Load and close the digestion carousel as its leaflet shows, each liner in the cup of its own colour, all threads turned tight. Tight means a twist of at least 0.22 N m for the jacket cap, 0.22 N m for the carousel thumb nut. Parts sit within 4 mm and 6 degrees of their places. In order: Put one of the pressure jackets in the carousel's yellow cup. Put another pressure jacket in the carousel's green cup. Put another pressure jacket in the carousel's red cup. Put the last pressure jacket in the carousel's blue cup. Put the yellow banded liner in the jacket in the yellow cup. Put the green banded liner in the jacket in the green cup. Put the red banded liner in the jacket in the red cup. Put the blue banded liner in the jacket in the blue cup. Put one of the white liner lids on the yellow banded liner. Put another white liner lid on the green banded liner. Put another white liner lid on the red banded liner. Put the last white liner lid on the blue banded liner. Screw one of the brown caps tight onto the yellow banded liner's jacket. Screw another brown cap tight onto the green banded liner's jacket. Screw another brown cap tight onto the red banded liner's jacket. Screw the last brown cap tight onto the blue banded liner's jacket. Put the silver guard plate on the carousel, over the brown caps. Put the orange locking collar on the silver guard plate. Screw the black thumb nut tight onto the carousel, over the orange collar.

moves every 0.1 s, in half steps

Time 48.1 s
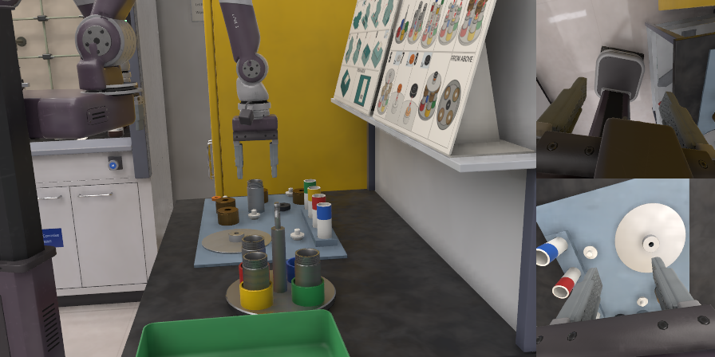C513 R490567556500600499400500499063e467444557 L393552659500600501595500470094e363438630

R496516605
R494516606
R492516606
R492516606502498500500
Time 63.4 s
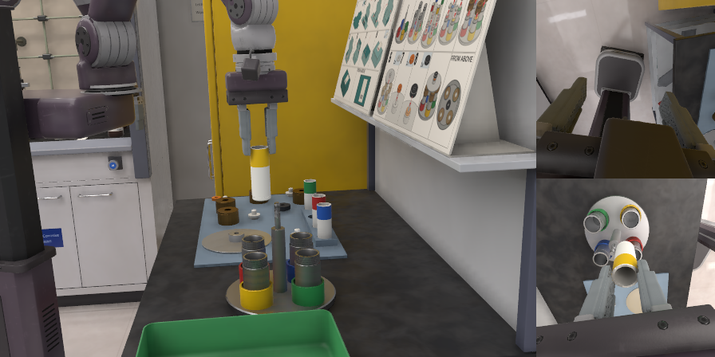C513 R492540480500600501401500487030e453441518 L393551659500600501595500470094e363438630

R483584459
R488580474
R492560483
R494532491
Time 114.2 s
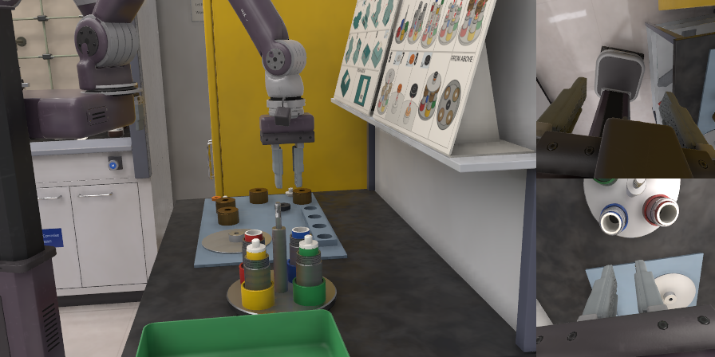C513 R505560508500600500400500492025e466450530 L393552659500600501595500470094e363438630

R473522604
R473522602500498500500
R471522602
R471522602
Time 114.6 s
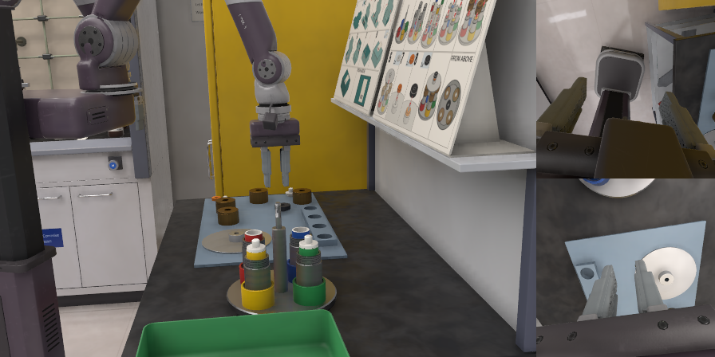C513 R499566533500600499400500491025e467448541 L393552659500600501595500470094e363438630

R471522602
R469522603
R466522601
R466522601
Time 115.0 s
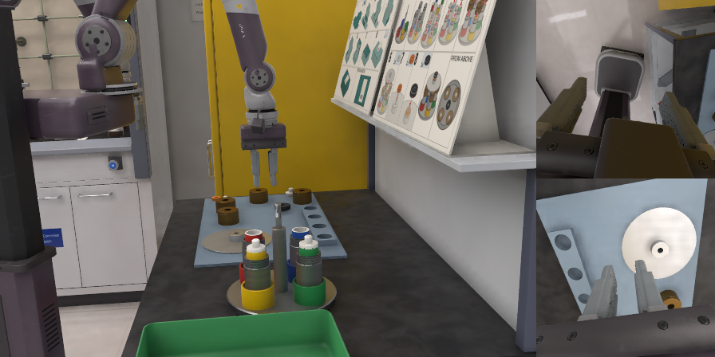C513 R493571555500600499400500491025e469448555 L393552659500600501595500470094e363438630

R468522601
R466522599
R464524600
R464524600
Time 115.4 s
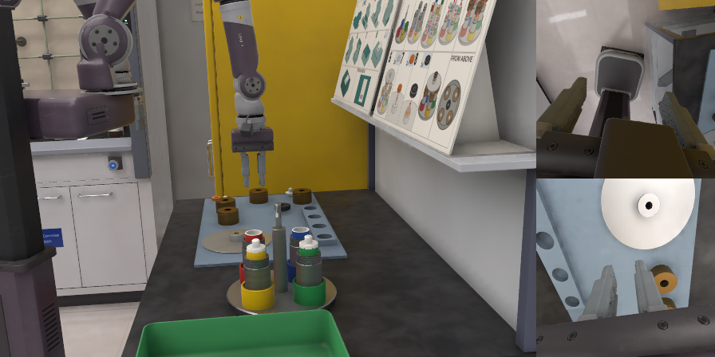C513 R487577577500600499400500491025e469452571 L393552659500600501595500470094e363438630

R464522598
R464522598
R464522598502498500500
R462524598
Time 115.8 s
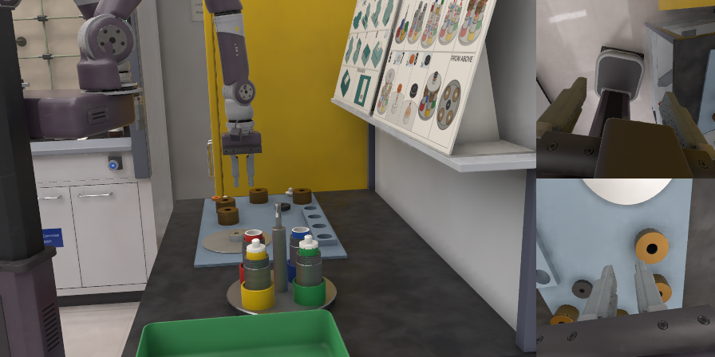C513 R479582598500600499400500490025e466456588 L393552659500600501595500470094e363438630

R462524600
R460522599
R458522599
R457522597
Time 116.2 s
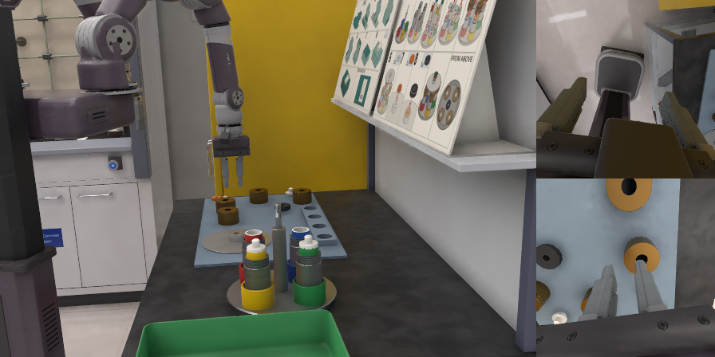C513 R471587619500600499400500490025e459462604 L393552659500600501595500470094e363438630

R459522595
R464520581
R471516564
R482508539
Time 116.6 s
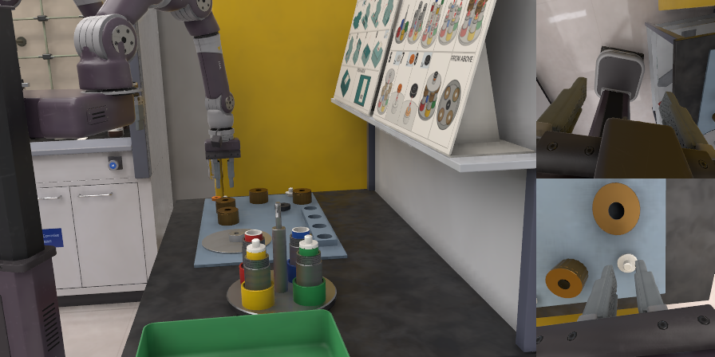C513 R465591635500600499400500490025e451468615 L393552660500600501595500470094e363438630

hold
R496498501
hold
hold
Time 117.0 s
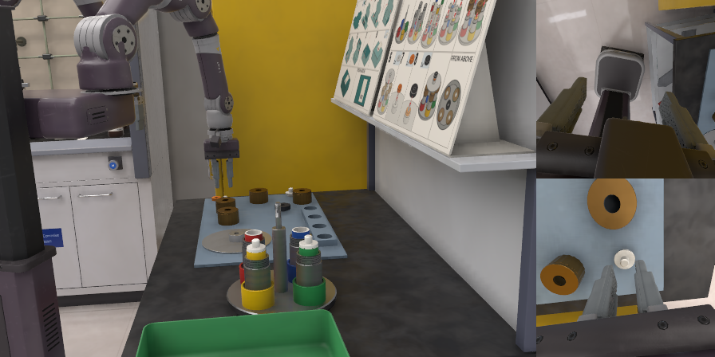C513 R464591636500600500401500490025e451468616 L393552659500600501595500470094e363438630

hold
R500518500
R500536502
R500540500
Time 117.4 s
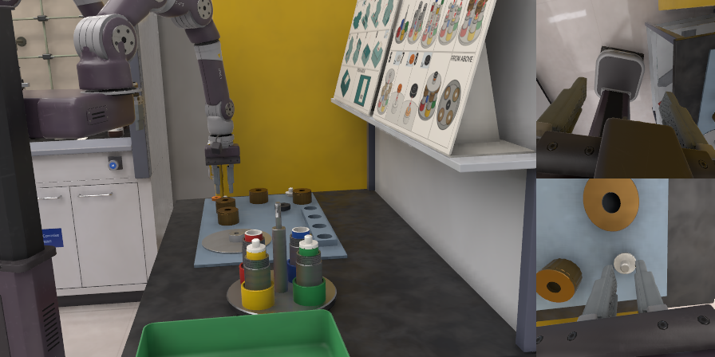C513 R465596636500600500401500490025e451472617 L393552659500600501595500470094e363438630

R500536500
R498520498
R498504498
hold
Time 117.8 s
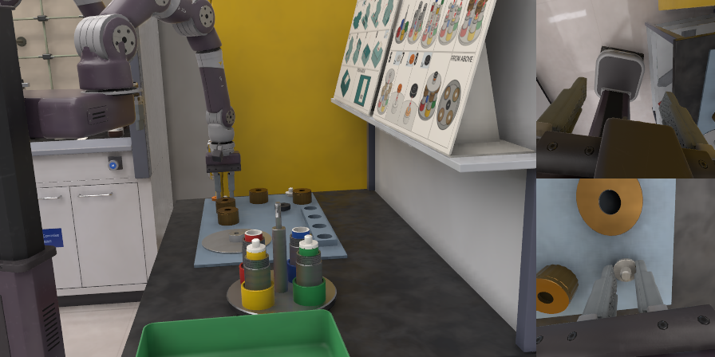C513 R465600636500600500401500490025e452477618 L393552659500600501595500470094e363438630

R498498498500500500475
hold
hold
hold
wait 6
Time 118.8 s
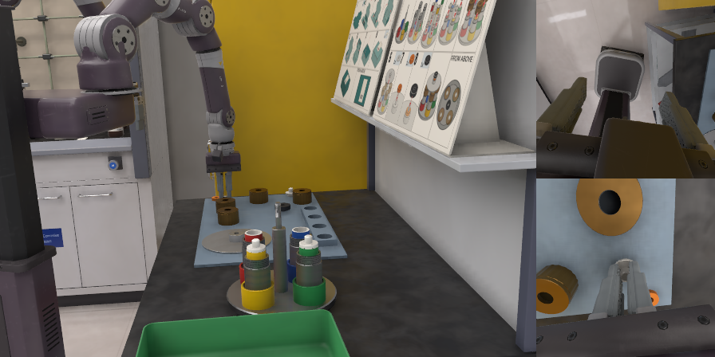C513 R465600636500600500401500490011e452477618 L393552659500600500595500470094e363438630

R497470497
R500442490
R515436464
R531444434
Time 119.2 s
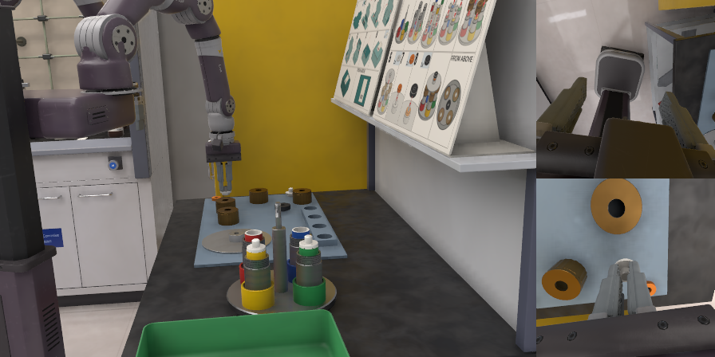C513 R466591633500600501401500490011e453468614 L393552660500600500595500470094e363438630

R540460412
R542476401
R541484397
R537482396
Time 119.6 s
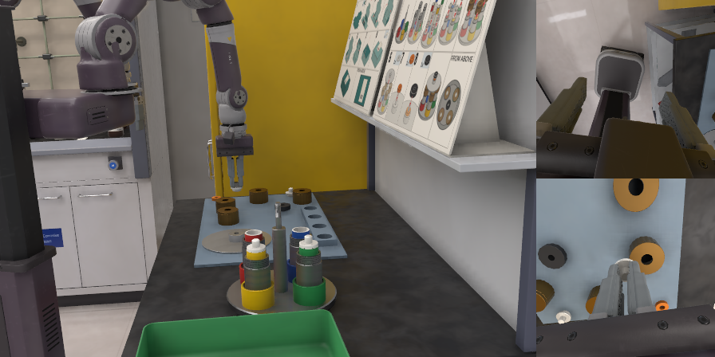C513 R476585613500600501401500490011e461461601 L393552659500600500595500470094e363438630

R535482396
R533482395
R528484394
R526484392
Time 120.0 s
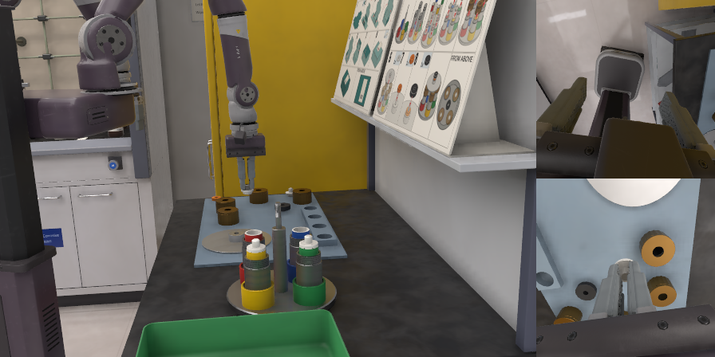C513 R483582591500600501401500490011e468457584 L393552659500600500595500470094e363438630

R524484393
R522482391
R517482390498502500500
R515482390
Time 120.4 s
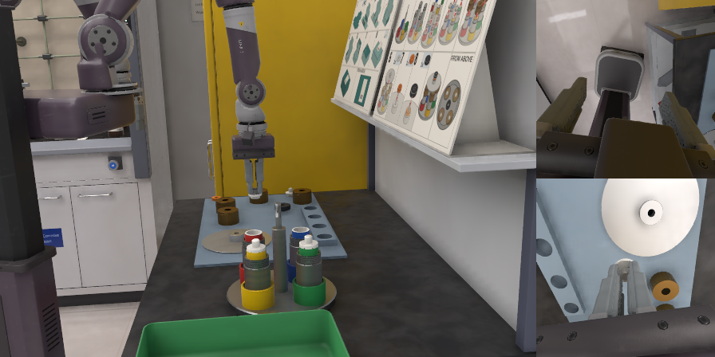C513 R489579568500600501400500491011e472454566 L393552659500600500595500470094e363438630

R513482391
R509482390
R507482388
R503484389
